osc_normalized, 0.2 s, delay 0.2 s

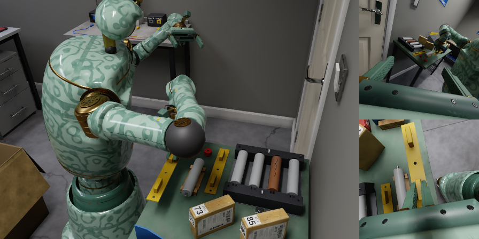R 327 -239 97, -18 -47 -86, -94 33 1, 11. L 409 331 236, 25 -95 -17, -95 -28 17, 110. Base. Camera 358 -1017 760, 0 83 -56, 100 -3 -4

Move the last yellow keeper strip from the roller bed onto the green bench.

[-0.001, 0.002, -0.085, -0.004, 0.002, -0.008, 1.00, 0.000, 0.000, 0.000, 0.000, 0.000, 0.000, -1.00, 0.000, 0.000, 0.000]
